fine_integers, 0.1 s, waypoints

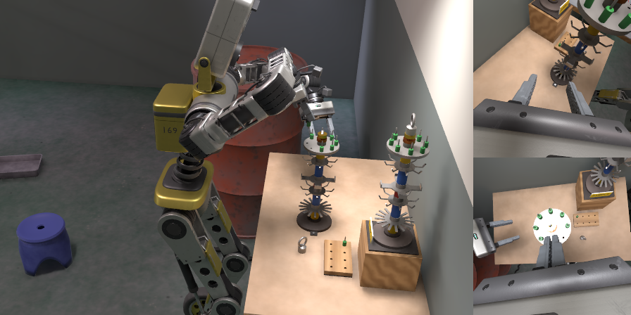R 354 -8 407, 48 6 -88, 15 -99 1, 2. L 405 159 247, 29 -67 -68, -92 -39 0, 56. Base. Camera 339 -1601 1205, -11 85 -52, 99 14 1
35446,-833,40690,-30069,-2271,-7743,228,40536,15859,24739,21168,-14025,9172,5644,0,0,0

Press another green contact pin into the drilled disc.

35303,-63,38348,-29994,-2078,-7995,0,40454,15913,24779,21195,-13978,9192,5644,22,-16,6
